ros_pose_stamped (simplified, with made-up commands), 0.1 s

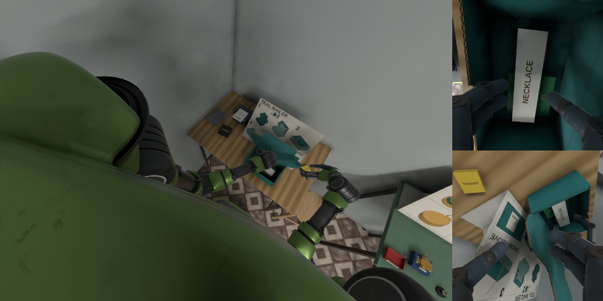R 526 -204 199, 23 56 -79, -86 49 10, 54, tips 0 -36 146, 12 35 147, -12 35 147. L 483 -3 79, 2 0 -100, 99 -11 2, 49, tips 0 33 145, 12 -33 147, -12 -33 147. Base. Camera 85 31 974, 35 22 -91, 53 -85 0
right_pose: {position: {x: 0.5260, y: -0.2043, z: 0.1988}, orientation: {x: -0.462, y: 0.827, z: 0.200, w: 0.250}}
right_gripper: {position: 0.0538}
right_thumb: {thumb_x: 0.0000, thumb_y: -0.0356, thumb_z: 0.1455}
right_index: {index_x: 0.0115, index_y: 0.0352, index_z: 0.1467}
right_middle: {middle_x: -0.0115, middle_y: 0.0354, middle_z: 0.1468}
left_pose: {position: {x: 0.4830, y: -0.0031, z: 0.0792}, orientation: {x: 0.746, y: 0.666, z: 0.007, w: 0.009}}
left_gripper: {position: 0.0492}
left_thumb: {thumb_x: 0.0000, thumb_y: 0.0333, thumb_z: 0.1447}
left_index: {index_x: 0.0115, index_y: -0.0330, index_z: 0.1467}
left_middle: {middle_x: -0.0115, middle_y: -0.0332, middle_z: 0.1467}
base: {forward: 0.0000, left: 0.0000, turn_left: 0.000}

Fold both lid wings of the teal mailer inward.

right_pose: {position: {x: 0.5345, y: -0.2056, z: 0.2004}, orientation: {x: -0.511, y: 0.796, z: 0.175, w: 0.273}}
right_gripper: {position: 0.0485}
right_thumb: {thumb_x: 0.0000, thumb_y: -0.0323, thumb_z: 0.1451}
right_index: {index_x: 0.0115, index_y: 0.0322, index_z: 0.1462}
right_middle: {middle_x: -0.0115, middle_y: 0.0324, middle_z: 0.1463}
left_pose: {position: {x: 0.4734, y: 0.0180, z: 0.1365}, orientation: {x: 0.729, y: 0.683, z: 0.015, w: 0.046}}
left_gripper: {position: 0.0513}
left_thumb: {thumb_x: 0.0000, thumb_y: 0.0346, thumb_z: 0.1457}
left_index: {index_x: 0.0115, index_y: -0.0339, index_z: 0.1467}
left_middle: {middle_x: -0.0115, middle_y: -0.0341, middle_z: 0.1467}
base: {forward: -0.0001, left: 0.0000, turn_left: 0.000}
